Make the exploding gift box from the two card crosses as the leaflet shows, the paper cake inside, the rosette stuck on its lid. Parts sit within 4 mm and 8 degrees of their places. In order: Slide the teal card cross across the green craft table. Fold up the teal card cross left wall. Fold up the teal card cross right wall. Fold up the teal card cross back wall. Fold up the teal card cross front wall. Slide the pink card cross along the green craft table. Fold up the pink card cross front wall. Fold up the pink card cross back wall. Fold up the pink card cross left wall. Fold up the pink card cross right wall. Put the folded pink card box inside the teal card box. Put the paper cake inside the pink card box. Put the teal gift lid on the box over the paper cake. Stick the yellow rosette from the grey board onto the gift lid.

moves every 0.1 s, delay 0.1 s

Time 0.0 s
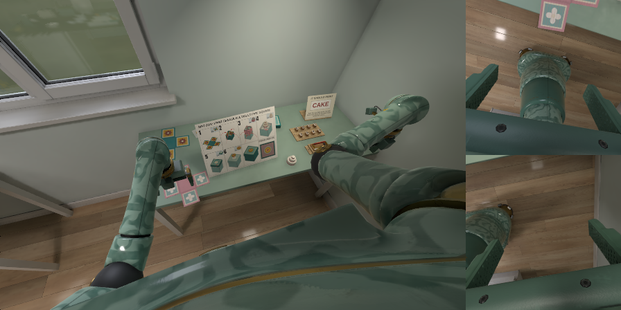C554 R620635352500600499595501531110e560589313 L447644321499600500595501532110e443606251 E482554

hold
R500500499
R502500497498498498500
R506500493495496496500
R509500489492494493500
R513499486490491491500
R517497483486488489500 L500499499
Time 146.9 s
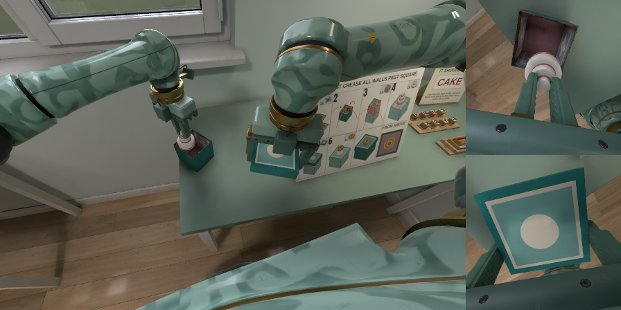C554 R522581309500600500598500480098e593523323 L461595343501600499582499442017e415540289 E482554

hold
hold
L507504508
L512511515
L511524511
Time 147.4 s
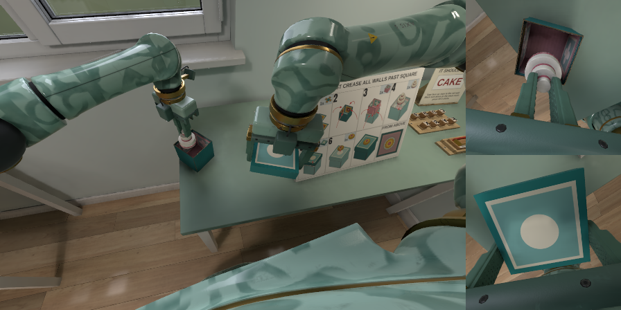C554 R522580309500600500598500480098e593523323 L464598347500600500582500442017e419541290 E482554

L504536504
L501541500501499500500
L500539500
L501531499
L501522499
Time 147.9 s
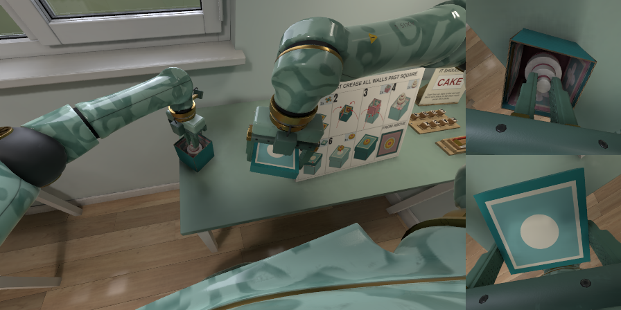C554 R522580309500600500598500480098e593523323 L465617348500600500582500443017e424552290 E482554

L500511499
hold
L500500500
hold
hold
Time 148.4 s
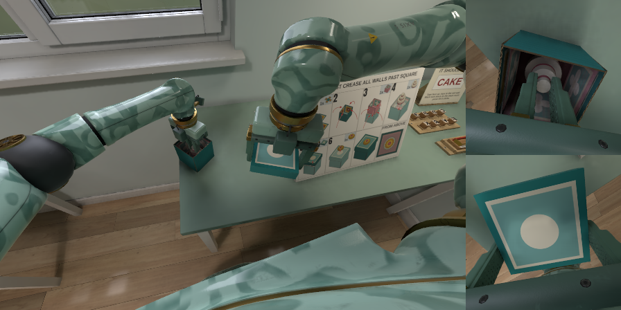C554 R522580309500600500598500480098e593523323 L465620348500600500582500443017e424554289 E482554

L500501499
L500502498
L500503498
L500504499
hold
L501501500500501500515
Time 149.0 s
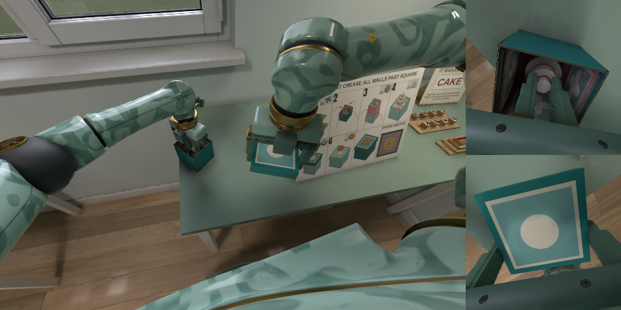C554 R522580309500600500598500480098e593523323 L465621348500600500582500443017e424555289 E482554

hold
hold
hold
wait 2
L499492499
R497501501 L499484499
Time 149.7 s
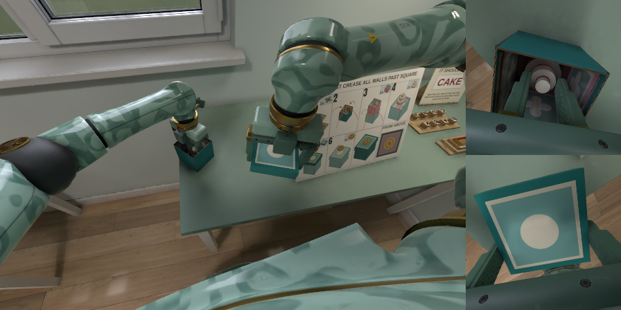C554 R522580309500600500598500480098e593523323 L465621348500600500582500442032e424555289 E482554

R484506510500503500500 L499472500
R469513520500507500500 L500464499
R461516525500509500500 L500462500
R460517526500509500500 L497467498499499500540
R460516526501508501500 L482479490499498500540
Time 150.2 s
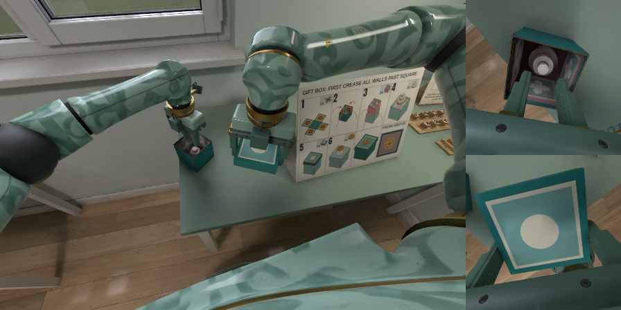C554 R510586317501600499596499470098e579526329 L465605348500600501582500442032e421546290 E482554

R460516526501508501500 L465490481499497500540
R459516526501508501500 L455496477500496500530
R459516526501509500500 L455497476500496500500
R460517526501509501500 L456497476499496500500
R461517526501508501500 L456497476499496500500
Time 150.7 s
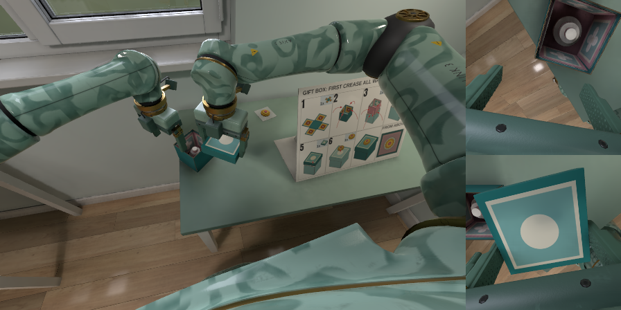C554 R487596332501600499589499455098e558532332 L444600337500600501585500448100e399543280 E482554

R460517526501508501500 L455497476499495500500
R459516526501509501500 L455497476499496500500
R460516526501509501500 L455497477499496500500
R463515525501508501500 L455497476499496500500
R476509516501505501500 L455496476499496500500
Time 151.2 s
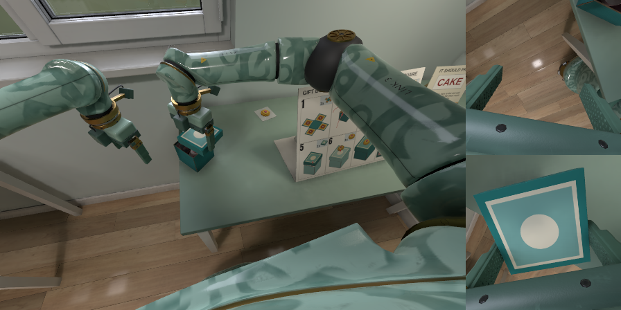C554 R468604344501600499582499443098e536538329 L423599326501600500589500454100e381542264 E482554

L455496476500496501500
L456496477500496501500
L456497476499495500500
L456497477499495500500
L456497477500496500500
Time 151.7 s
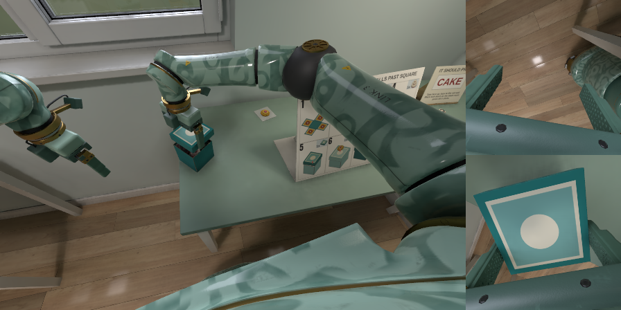C554 R464606347500600500580500441098e533539328 L399597313501600500592500461100e370540245 E482554

L456496477500496500500
L456496476500496501500
L457496477499496501500
L459497478499496500500
L474498486
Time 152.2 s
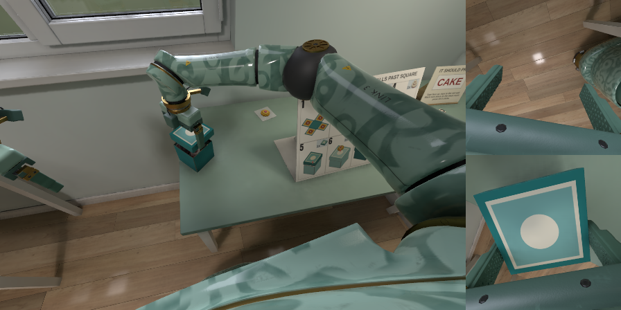C554 R464606347500600500580500441098e533539329 L376595301500600500595500468100e366539229 E482554

hold
L500499500500500501500
hold
R500500499
R500500497500500502500
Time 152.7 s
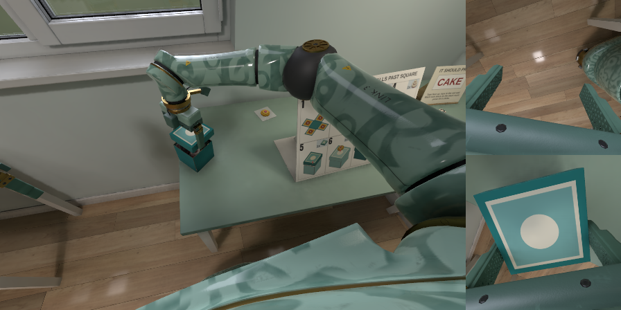C554 R464606347500600500580500441098e533539328 L372595299500600500595500469100e365539227 E482554

R501501496499501505500
R502502495499501507500
R502502495499501507500
R501502495499500506500
R501503497
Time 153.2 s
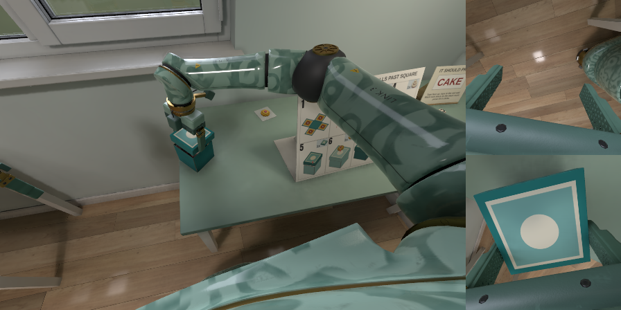C554 R465607345490599498579507440098e540542330 L372595299500600500595500469100e365539227 E482554

R501504499
R500504500
R497502499
R495501499
R496501499501500497500
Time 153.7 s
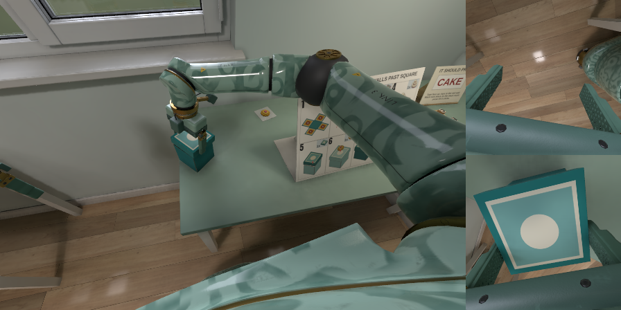C554 R464609344489599498579508440098e540543330 L372595299500600500595500469100e365539227 E482554

R498503499501500494500
R499504499501500493500
R500505500501500494500
R500505500501500495500
R501505500
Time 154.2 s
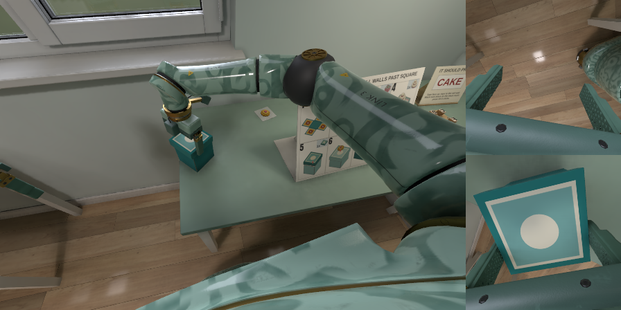C554 R463611344499600499580501440098e533542328 L372595299500600500595500469100e365539227 E482554

R500505499
R501506500
R501506500
R501505500
R501505500
